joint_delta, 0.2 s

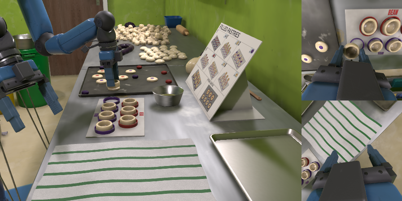R joints 45 -3 132 9 -96 -13, 395 -479 171, 50 -27 -82, -48 -88 0, 94. L joints -25 12 105 -2 -112 17, 470 39 84, 8 -1 -100, -12 -99 0, 50. Torso joints 702. Base. Camera 681 -1099 456, -5 93 -37, 100 5 -1

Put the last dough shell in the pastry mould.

L478504485504509524499 B500500500
